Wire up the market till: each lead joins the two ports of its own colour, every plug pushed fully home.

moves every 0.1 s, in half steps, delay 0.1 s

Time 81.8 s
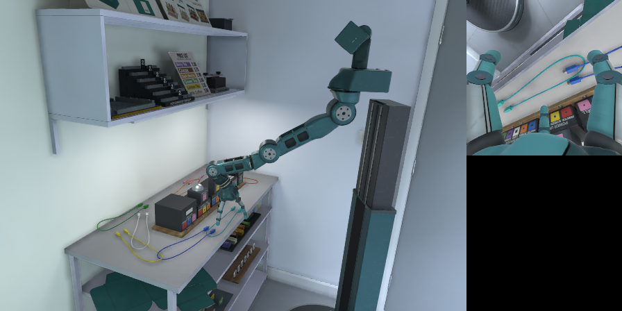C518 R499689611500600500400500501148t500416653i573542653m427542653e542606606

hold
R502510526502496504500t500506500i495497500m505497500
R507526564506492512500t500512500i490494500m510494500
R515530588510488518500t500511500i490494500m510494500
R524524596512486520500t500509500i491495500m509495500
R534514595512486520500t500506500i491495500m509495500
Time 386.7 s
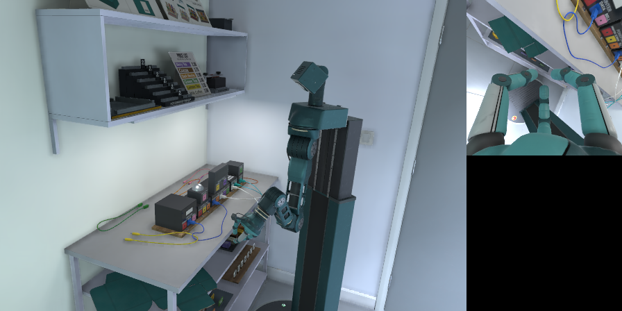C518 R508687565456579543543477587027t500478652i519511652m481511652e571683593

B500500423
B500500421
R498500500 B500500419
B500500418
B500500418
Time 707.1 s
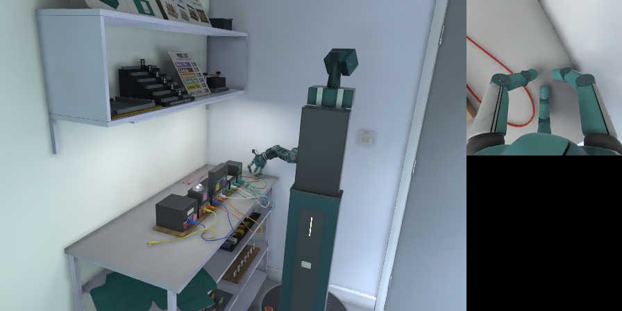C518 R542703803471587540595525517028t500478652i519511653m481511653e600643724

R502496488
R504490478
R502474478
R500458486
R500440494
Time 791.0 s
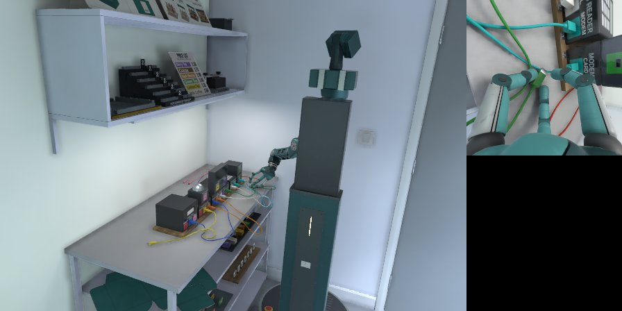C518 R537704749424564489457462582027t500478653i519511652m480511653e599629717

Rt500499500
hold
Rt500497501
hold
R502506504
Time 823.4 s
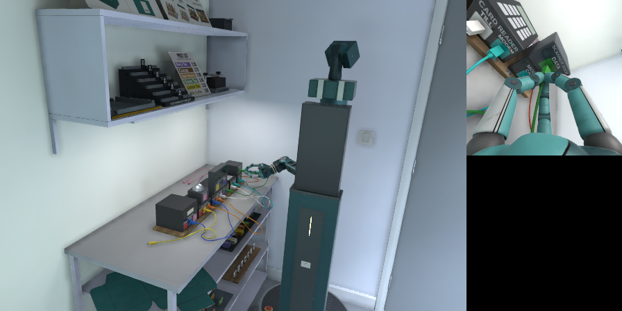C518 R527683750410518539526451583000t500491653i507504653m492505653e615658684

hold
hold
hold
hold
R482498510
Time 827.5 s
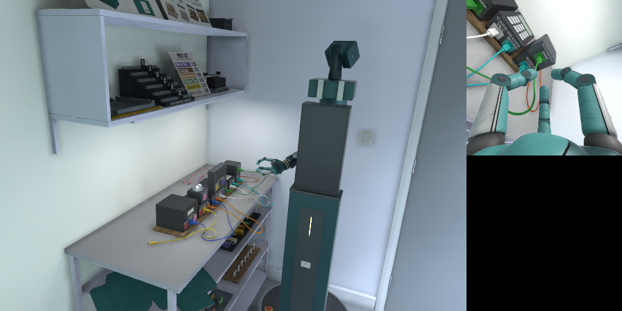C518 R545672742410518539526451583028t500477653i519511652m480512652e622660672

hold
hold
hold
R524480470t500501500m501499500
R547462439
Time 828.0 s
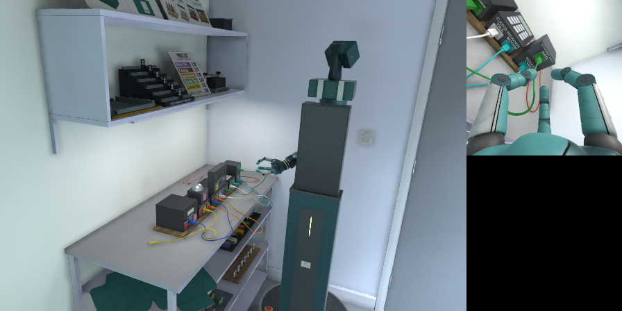C518 R545672741410518539526451583028t500477653i519511652m480512652e622660672

R555454427
R551456431
R531474456
R508492486
R500500502
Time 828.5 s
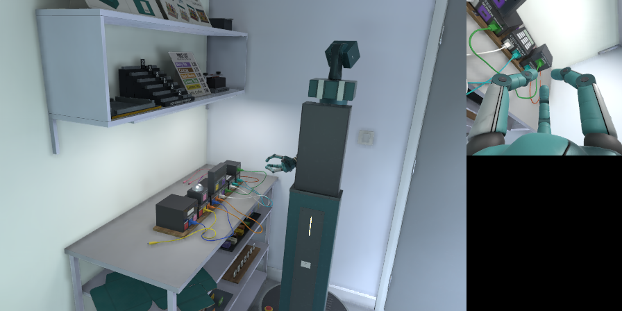C518 R557662726410518539527451583027t500478653i519511652m481511652e626659655

hold
B500500501
B500500510
B500500524
R498500500 B500500533
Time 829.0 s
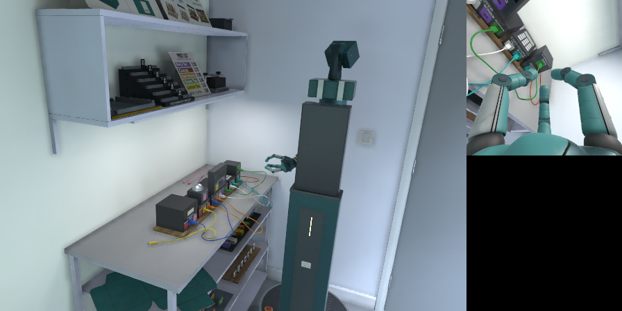C518 R554662724408517536524451584027t500478653i519511652m481511652e626659656

B500500528
B501500513
B509500502
B523500498
B537500498
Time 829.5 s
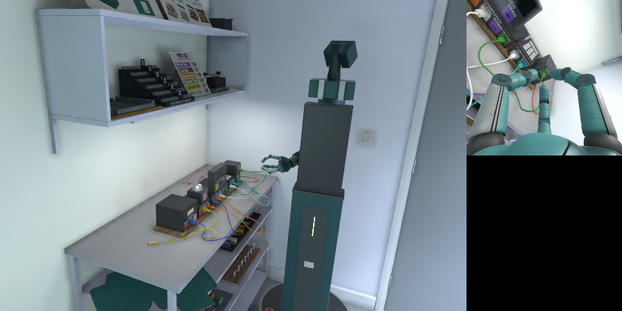C518 R550662722407518531519450585027t500478653i519511652m481511652e626659658

B548500498
B555500499
B557500499
B554500499
B547500499
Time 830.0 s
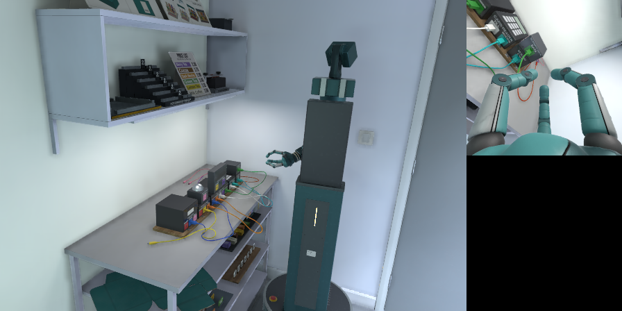C518 R560662751407518531519451585027t500478653i519511652m481511652e634659682

B537500500
B523500500
hold
B501500504
B499500512
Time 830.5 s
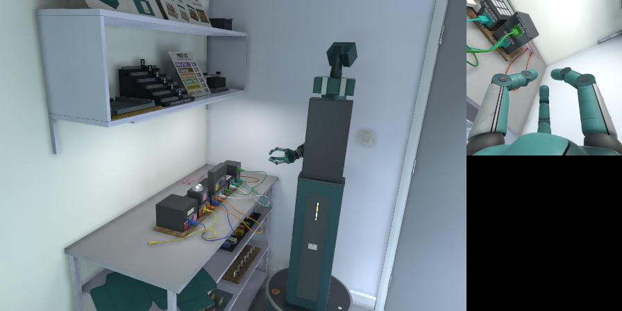C518 R565662764407518532520451585027t500478653i519511652m481511652e640659699

B499500520
B500500526
B501500532
B500500538
R498500498500498500500 B500500544
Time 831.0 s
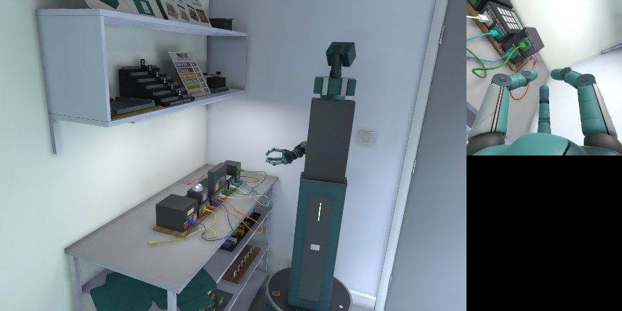C518 R559662757404518523512451586027t500478653i519511652m481511652e639659699

B500500550
B500500555
B500500559
B500500564
B500500569
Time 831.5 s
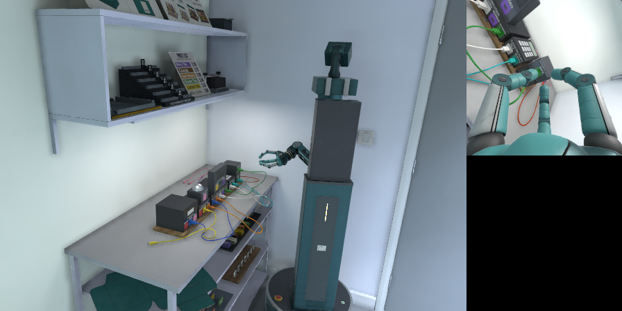C518 R546662741402518502493451587027t500478653i519511652m481511652e637659701

B500500573
B500500576
B500500578
R500500500 B500500580
B500500582
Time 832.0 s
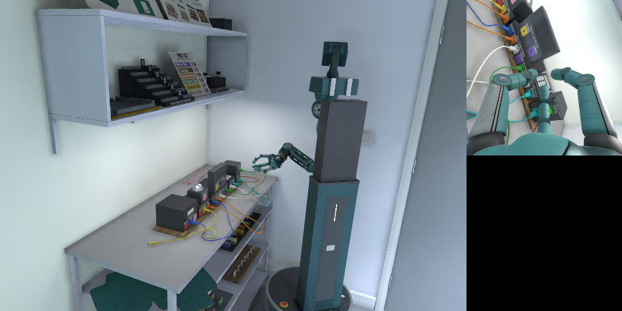C518 R536662715405518474469451581027t500478653i519511652m481511652e635659703

B499500583
B499500583
B500500583
B500500583
B500500581
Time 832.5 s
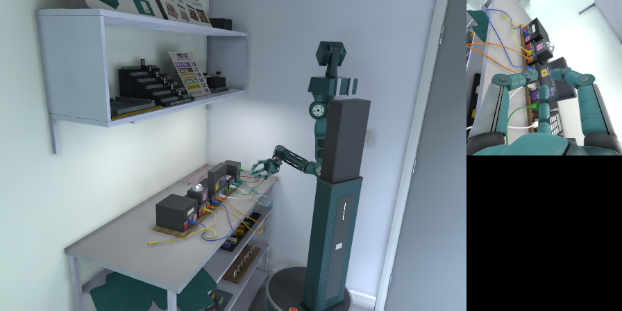C518 R533662684418518446445451567027t500478653i519511652m481511652e631659704

B500500579
B500500576
B500500573
B500500570
B500500566
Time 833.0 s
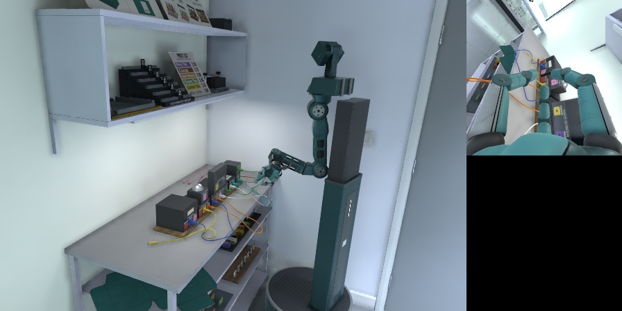C518 R540662656437518424428451548027t500478653i519511652m481511652e627659704

B500500561
B500500556
B500500550
B500500545
B500500539
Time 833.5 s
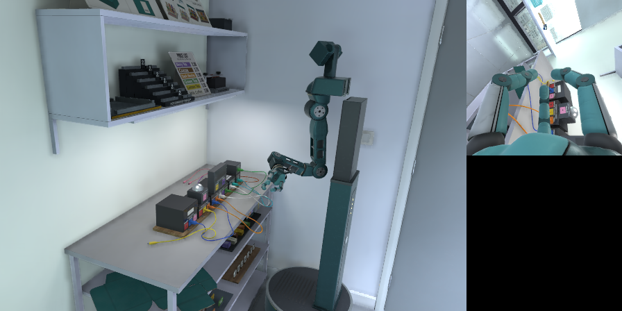C518 R549662638455518412419451531027t500478653i519511652m481511652e625659703

R500500502 B500500533
B500500526
B500500519
B500500512
hold
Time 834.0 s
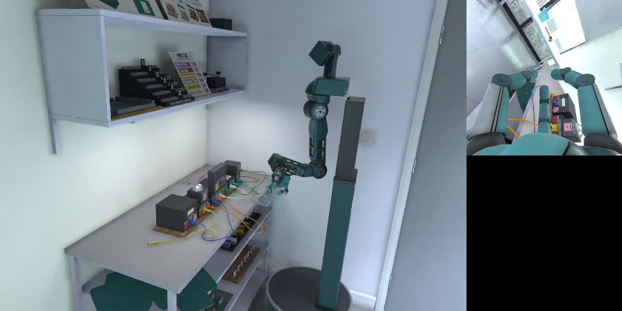C518 R556662630465518408416451522027t500478653i519511652m481511652e623659702

B507500501
B521500500
B532500500
R488502506 B533500499
B523500499
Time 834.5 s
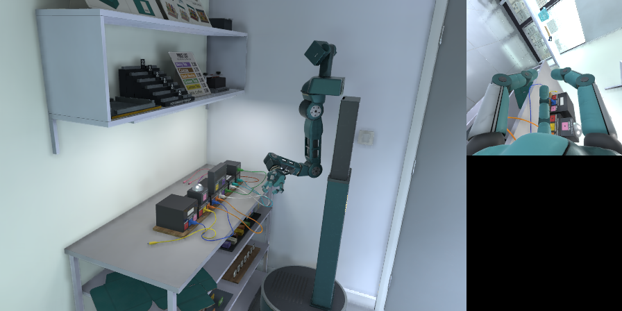C518 R547662633465518408416451522027t500478653i519511652m481511652e616659705

hold
hold
hold
hold
hold
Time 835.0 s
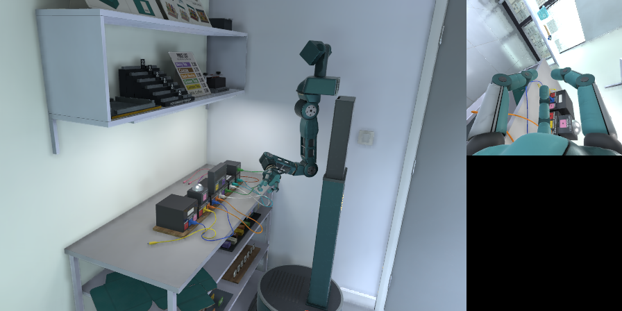C518 R545662634465518408416450522027t500478653i519511652m481511652e611659707

R488502504
hold
hold
hold
hold
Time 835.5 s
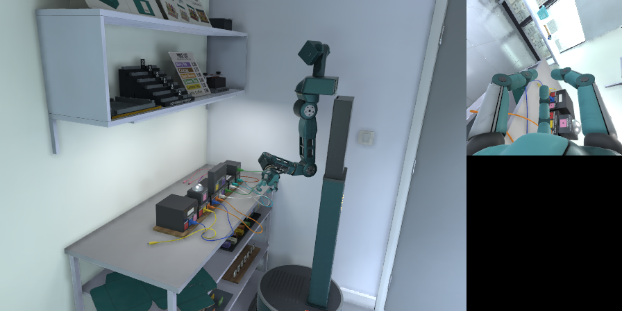C518 R543662634465518408416451522027t500478653i519511652m481511652e610659707

R464490527502514492500
R429478555504526484500
R421472565504532482500
R423474563504532482500
R423474563504532482500
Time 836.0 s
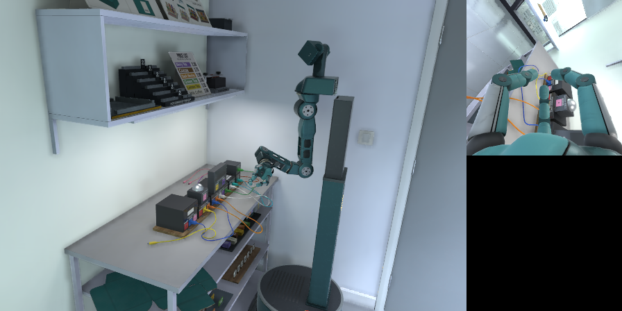C518 R529658646451525417417459537027t500478653i519511652m481511652e605659704

R423472563504532482500
R421474565504532482500
R421474565504532482500
R423474563504532482500
R423474563504532482500
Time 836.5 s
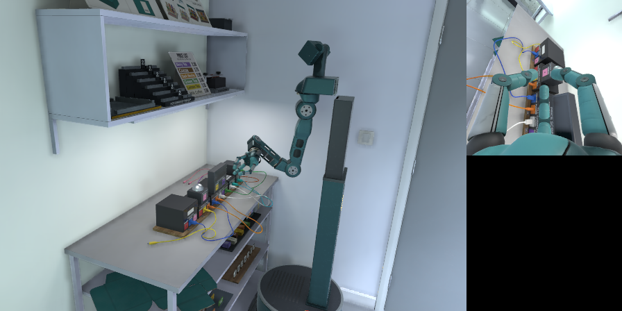C518 R507651664434538435425471559027t500478653i519511652m481511652e589659705

R421476565504532482500
R421478565504532480500
R421484567504532480500
R421492567504530480500
R423500569504528480500
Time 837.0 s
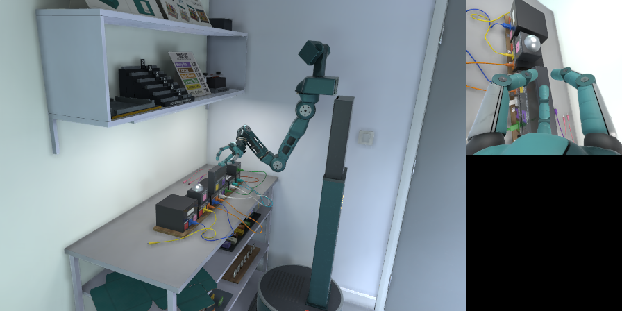C518 R485646683427554458441481579027t500478653i519511652m481511652e569654710

R425508571506526480500
R427514573508526478500
R427516575508524474500
R429516575508524474500
R433514577508522472500
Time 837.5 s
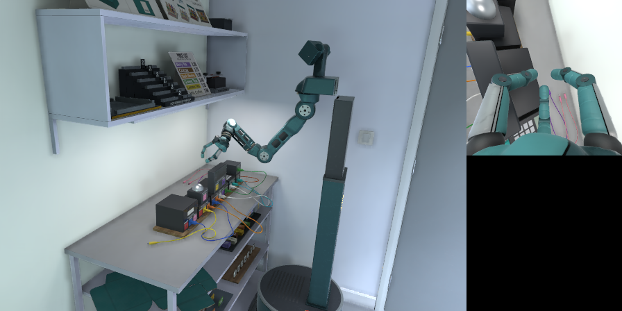C518 R462650706435573481459488591027t500478653i519511652m481511652e547641718

R439512579510520470500
R445508579512518470500
R455502577512514470500
R465496575515510468500
R481488574517508468500
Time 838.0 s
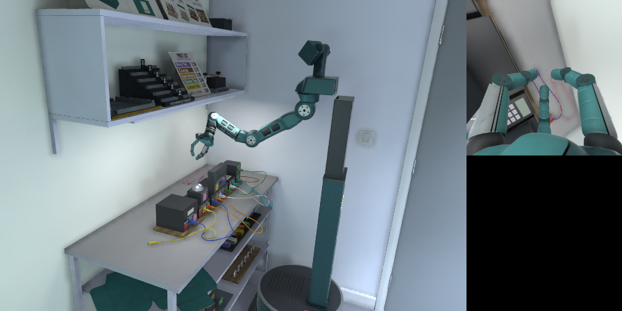C518 R449652726455589496469488594027t500478653i519511652m481511652e531623725

R495484566514504470500
R503490538508502480500
R504496512
hold
hold
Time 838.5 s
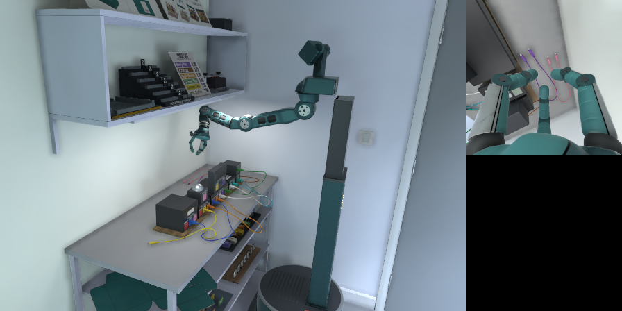C518 R449650737472596505470486594027t500478653i519511652m481511652e522601730

R500504498
R500512500e500514498
R500522500e500524500
R500530500e500534500
R500540500e500542500
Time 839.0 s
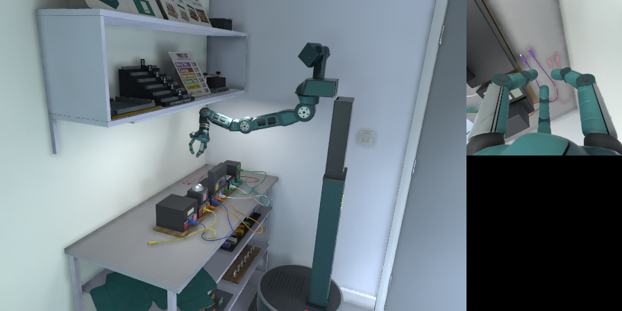C518 R449653737471596505470486594027t500478653i519511652m481511652e522604730

R500550500e500548500
R500558500e502548498
R500550500e502544498
R500542500e500542500
R500540500e500542500
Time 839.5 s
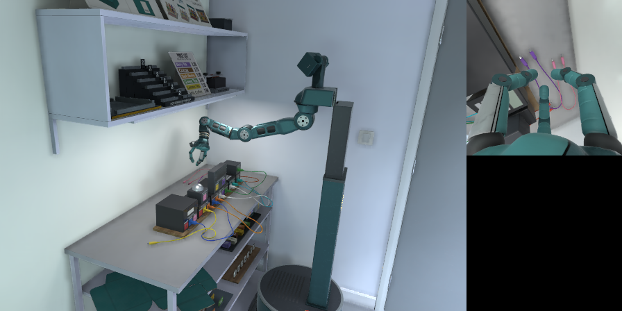C518 R449667737471596505470486594027t500478653i519511652m481511652e522617730

R500542500e500542500
R500542500e500542500
R500542500e500542500
R500540500e500542500
R500540500e500544500
